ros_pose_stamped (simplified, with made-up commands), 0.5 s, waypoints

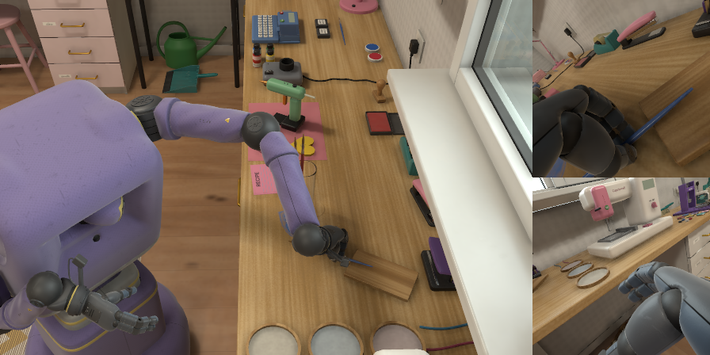R 453 -40 65, 20 84 -51, 98 -22 2, 83, tips 17 -11 104, 26 92 107, 7 92 107. L 649 403 17, 5 14 -99, 30 -95 -11, 2, tips 17 -30 105, 26 -48 106, 7 -48 106. Camera 1109 -321 1069, -51 52 -68, 72 70 0
right_pose: {position: {x: 0.4530, y: -0.0401, z: 0.0647}, orientation: {x: -0.675, y: -0.548, z: -0.392, w: 0.300}}
right_gripper: {position: 0.0826}
right_thumb: {thumb_x: 0.0167, thumb_y: -0.0108, thumb_z: 0.1042}
right_index: {index_x: 0.0263, index_y: 0.0917, index_z: 0.1066}
right_middle: {middle_x: 0.0072, middle_y: 0.0917, middle_z: 0.1066}
left_pose: {position: {x: 0.6489, y: 0.4032, z: 0.0167}, orientation: {x: -0.986, y: -0.149, z: -0.037, w: 0.063}}
left_gripper: {position: 0.0019}
left_thumb: {thumb_x: 0.0170, thumb_y: -0.0303, thumb_z: 0.1048}
left_index: {index_x: 0.0263, index_y: -0.0478, index_z: 0.1061}
left_middle: {middle_x: 0.0072, middle_y: -0.0478, middle_z: 0.1061}

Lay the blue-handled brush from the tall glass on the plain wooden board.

right_pose: {position: {x: 0.4529, y: -0.0402, z: 0.0648}, orientation: {x: -0.675, y: -0.548, z: -0.392, w: 0.300}}
left_pose: {position: {x: 0.6491, y: 0.4031, z: 0.0342}, orientation: {x: -0.986, y: -0.149, z: -0.037, w: 0.063}}
left_gripper: {position: 0.0004}
left_thumb: {thumb_x: 0.0180, thumb_y: -0.0430, thumb_z: 0.1004}
left_index: {index_x: 0.0263, index_y: -0.0396, index_z: 0.1026}
left_middle: {middle_x: 0.0072, middle_y: -0.0430, middle_z: 0.1042}
